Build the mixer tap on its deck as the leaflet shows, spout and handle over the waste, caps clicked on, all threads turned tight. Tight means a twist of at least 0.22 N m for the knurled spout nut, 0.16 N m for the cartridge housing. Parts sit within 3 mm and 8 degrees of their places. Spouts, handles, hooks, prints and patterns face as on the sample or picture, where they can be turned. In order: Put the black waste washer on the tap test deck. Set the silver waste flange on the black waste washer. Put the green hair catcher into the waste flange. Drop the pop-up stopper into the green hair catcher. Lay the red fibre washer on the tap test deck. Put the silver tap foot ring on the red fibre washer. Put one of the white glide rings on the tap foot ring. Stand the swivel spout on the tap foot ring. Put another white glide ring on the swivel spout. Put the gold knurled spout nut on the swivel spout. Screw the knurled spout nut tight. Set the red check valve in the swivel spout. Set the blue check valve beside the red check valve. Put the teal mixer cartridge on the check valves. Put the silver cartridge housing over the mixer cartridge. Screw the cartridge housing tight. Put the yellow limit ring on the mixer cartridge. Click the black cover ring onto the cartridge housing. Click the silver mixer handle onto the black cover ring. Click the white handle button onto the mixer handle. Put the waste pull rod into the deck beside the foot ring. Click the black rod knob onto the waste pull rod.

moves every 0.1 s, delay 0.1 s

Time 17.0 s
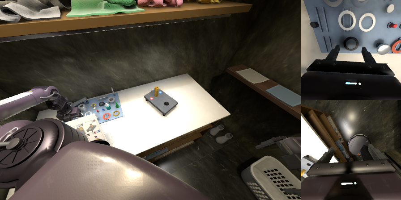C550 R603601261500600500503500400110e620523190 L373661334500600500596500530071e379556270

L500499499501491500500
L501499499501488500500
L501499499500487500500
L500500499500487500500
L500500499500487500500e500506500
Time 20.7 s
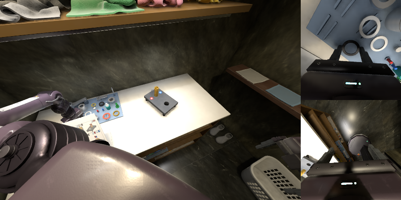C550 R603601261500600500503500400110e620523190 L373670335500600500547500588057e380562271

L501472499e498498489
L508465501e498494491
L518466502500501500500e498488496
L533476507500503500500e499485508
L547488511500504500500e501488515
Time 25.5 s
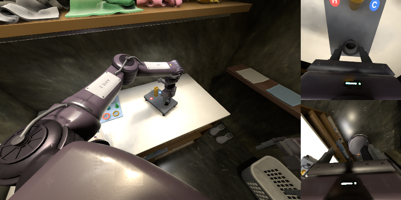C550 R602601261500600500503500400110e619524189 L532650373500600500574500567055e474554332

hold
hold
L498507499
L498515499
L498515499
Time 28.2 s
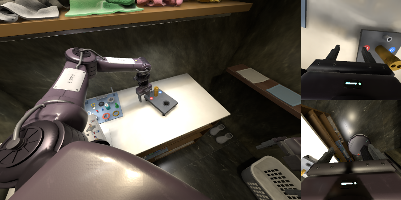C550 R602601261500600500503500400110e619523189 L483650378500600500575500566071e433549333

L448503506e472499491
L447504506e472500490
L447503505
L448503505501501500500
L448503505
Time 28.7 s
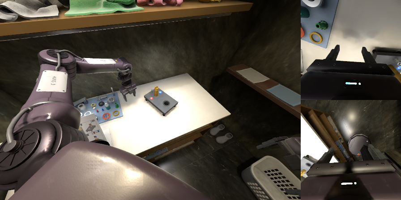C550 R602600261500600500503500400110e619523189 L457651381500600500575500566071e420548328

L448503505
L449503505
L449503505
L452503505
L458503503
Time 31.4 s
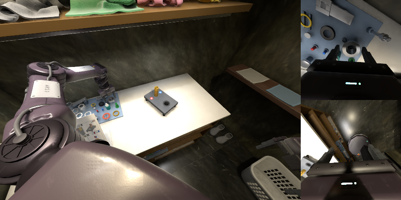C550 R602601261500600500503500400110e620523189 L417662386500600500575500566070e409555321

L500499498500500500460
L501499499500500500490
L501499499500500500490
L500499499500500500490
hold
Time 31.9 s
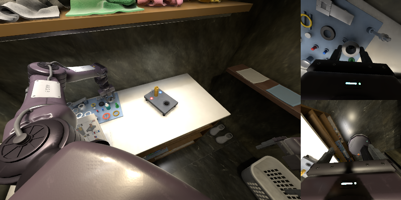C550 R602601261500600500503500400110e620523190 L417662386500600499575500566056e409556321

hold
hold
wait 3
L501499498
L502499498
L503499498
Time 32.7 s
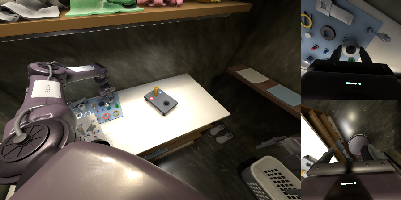C550 R602601261500600500503500400110e620523189 L417662386500600499575500566056e409555321

hold
hold
L501499499501500500500
L501498499
L501487499
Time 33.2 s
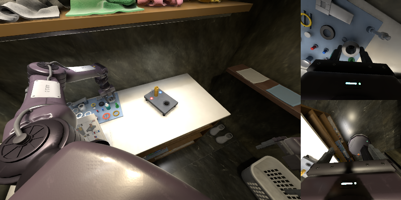C550 R602601261500600500503500400110e620523190 L418662386500600500576500566056e409555321

L500474498
L507466498
L516465496
L532474495
L545487494
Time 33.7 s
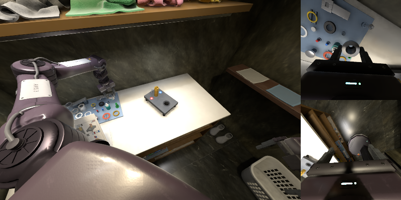C550 R603601261500600500503500400110e620523190 L425647385500600500575500566056e405551319

L553495493
L555497492e519496513
L555496492
L555495492
L554496491500499500500
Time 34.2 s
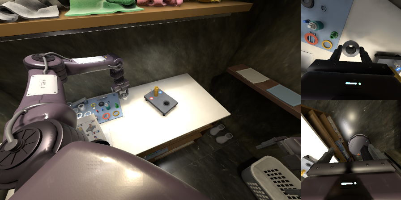C550 R602601261500600500503500400110e619523189 L454645382500600500575500566056e414549325

L554497492
L555497492
L555497493500500499500e537498514
L554497492
L554496492
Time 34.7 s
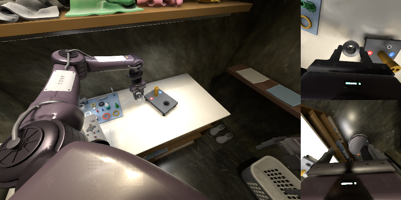C550 R602601261500600500503500400110e619523189 L484645378500600500575500566056e431549332

L554496492
L554496492e548496506
L553498493500499500500e551497504
L553498494e553500500
L551500493
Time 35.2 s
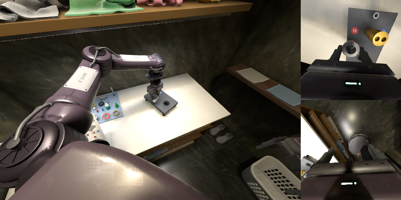C550 R602601261500600500503500400110e619523189 L514644375500600500574500567056e456549335

L547501493
L536503494
L523504496
L510506498
L502506499
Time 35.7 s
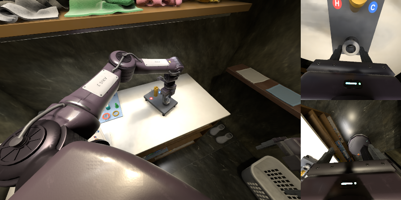C550 R602601261500600500503500400110e618523189 L531646373500600500574500567056e472552333

L499504499
hold
hold
L498501499
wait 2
L498502499
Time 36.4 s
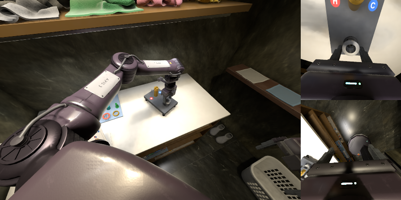C550 R602601261500600500503500400110e619523189 L532647373500600500574500567056e474553333

L498503499
hold
hold
L498504498
L497506499
L497507499
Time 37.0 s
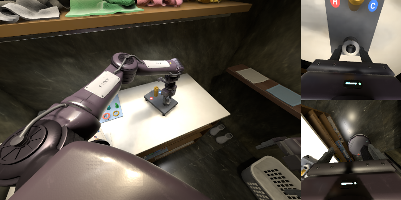C550 R602601261500600500503500400110e619523190 L532647373501600500574499567056e474553333

hold
L498507498
hold
hold
L499506497
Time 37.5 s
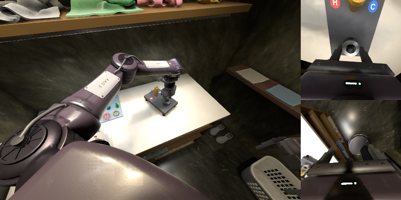C550 R602601261500600500503500400110e619523190 L532648374501600501574499567056e474554333

hold
L499508497
L499509497
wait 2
L500508496
hold
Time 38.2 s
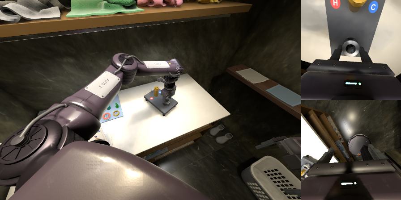C550 R603601261500600500503500400110e619523190 L532648374501600501574499567056e474554333

hold
L502505495
L503504494
L503503496
L503503497
L501503499
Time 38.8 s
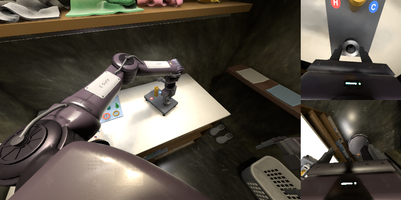C550 R602601261500600500503500400110e619523190 L532648373500600500574500567056e475554332

L500503500
L499503500
L498503499
L497503498
L497503496
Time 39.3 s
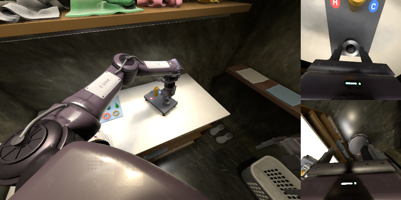C550 R602601261500600500503500400110e619523190 L531648374500600500574500567056e474554333

L498503495
L500503494
L501503494
L502501497
L501501499
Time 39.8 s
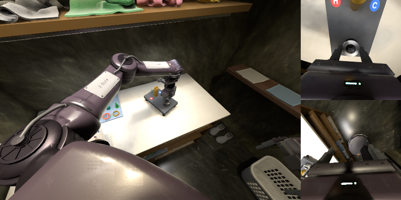C550 R602601261500600500503500400110e619523189 L531649372500600500574500567056e474554333

L500503500
L499504500
hold
hold
L499504499
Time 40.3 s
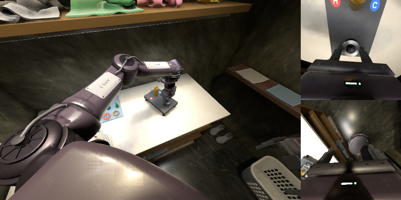C550 R602601261500600500503500400110e619523190 L531649373500600499574500567056e475554333

L499504498
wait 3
L500504497
hold
L500505497
L500507497
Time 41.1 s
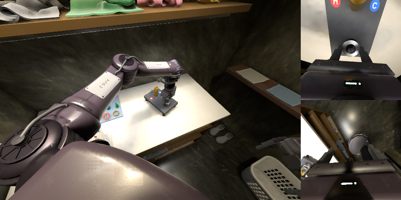C550 R602601261500600500503500400110e619523190 L531649373500600500574500567056e474554333

hold
hold
hold
L502505495
L503503493
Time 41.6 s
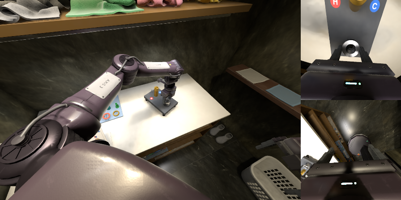C550 R602601261500600500503500400110e619523190 L531649373500600500574500567056e475554333

L504503495
L504503497
L503503499
L501503500
L499503500
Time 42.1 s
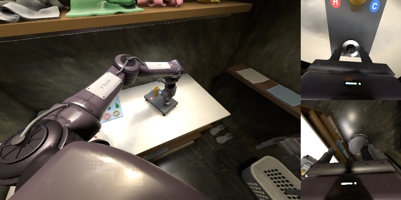C550 R602601261500600500503500400110e619523190 L532649373499600500574501567056e476555332

L498503499
L497503497
L497503495
L498503493
L500503492
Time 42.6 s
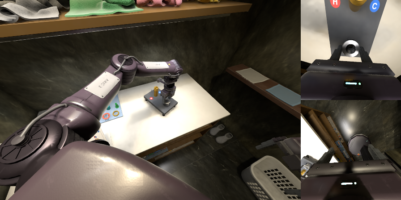C550 R602601261500600500503500400110e619523189 L531649373501600501574499567056e472554333

L502503492
L504504493
L502504495
L501505496
L500505497
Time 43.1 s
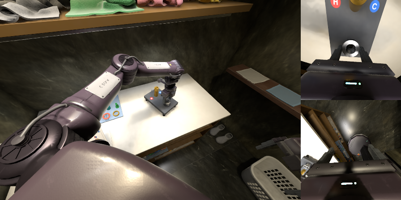C550 R602601261500600500503500400110e619523189 L532649373499600501574500567056e474554332

L500506496
hold
hold
L500503497
L499500498500500500500
L498499499
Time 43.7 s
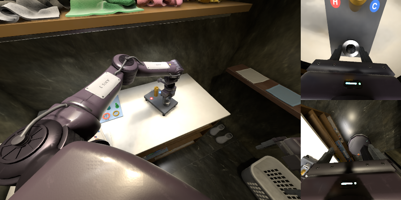C550 R602601261500600500503500400110e619523190 L531649373500600500574500567056e474554333

L498499500
L497499502
L496499502501500500500
L497500501503500502500
L499499499505500504500
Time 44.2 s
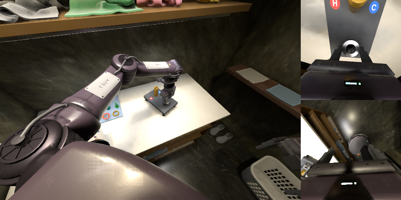C550 R602601261500600500503500400110e619523189 L530650374499600501574500567056e473554332

L501499497506500506500
L501500496506500507500
L501502497506500507500
L500502497506500506500
L499501498504500503500
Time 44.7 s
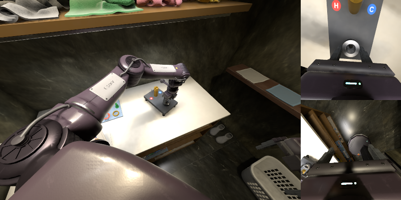C550 R602601261500600500503500400110e619523189 L531651373486598513574501567056e481554330

hold
hold
hold
hold
L498499498
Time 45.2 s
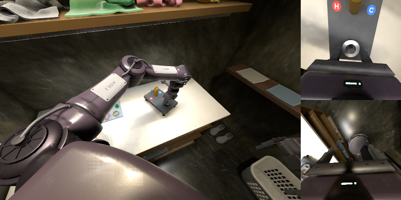C550 R602601261500600500503500400110e619523189 L531651373486598514574501567056e481555330

L497500498
hold
hold
hold
L498502500
L498506499
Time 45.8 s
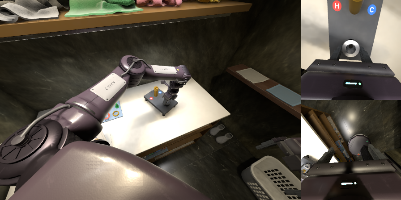C550 R602601261500600500503500400110e619523189 L531652373486598514574501567056e481555330

L499508499
L498507499
L498505499
L498504499500500500511
hold
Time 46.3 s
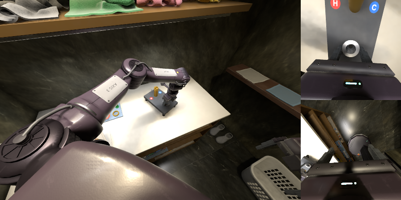C550 R602601261500600500503500400110e619523189 L531655373486598514574501567056e482557329

hold
hold
hold
hold
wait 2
L497486499
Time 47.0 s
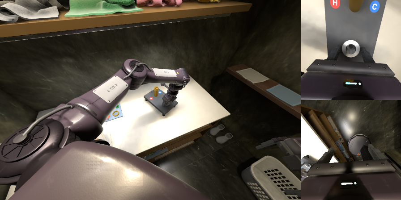C550 R602601261500600500503500400110e619523189 L531656373486598514574501567067e482558329

L495473499
Re500498502 L485468500498500497500e479476509
L473472499495500495463e465472511
L459482498493500494500e453479511
L450493498493500494500
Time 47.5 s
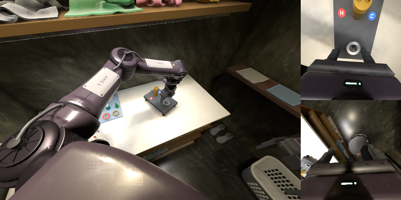C550 R602601261500600500503500400110e618523189 L525644373489599511574500567067e471547333

L447500499493500493500
L447503499494500494500
L447505499496501497500
L447506499
L447506500500500500500
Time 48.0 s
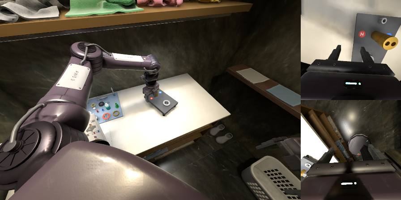C550 R602601261500600500503500400110e619523189 L495644372500600500575500566048e436545333

L447506500
L446507500e467500488
L446507500
L447506500
L447506500
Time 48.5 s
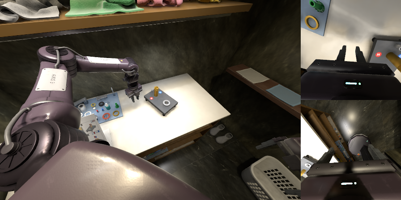C550 R602601261500600500503500400110e619523189 L469647373500600500575500566030e419546328

L447507500
L448507500
L451506500500501500500
L456505500
L468506500
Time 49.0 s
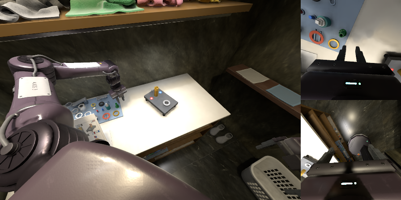C550 R602601261500600500503500400110e619523190 L438652373500600500575500566030e402549316

L480507499
L491507499
L497506499
L500503499
hold
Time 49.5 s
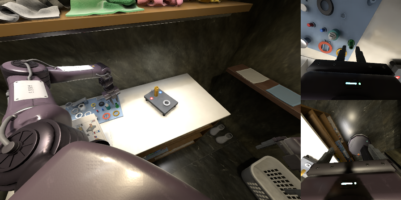C550 R603601261500600500503500400110e619523190 L431655374500600500575500566030e401550315

hold
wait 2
L501498499
L502498499
hold
hold
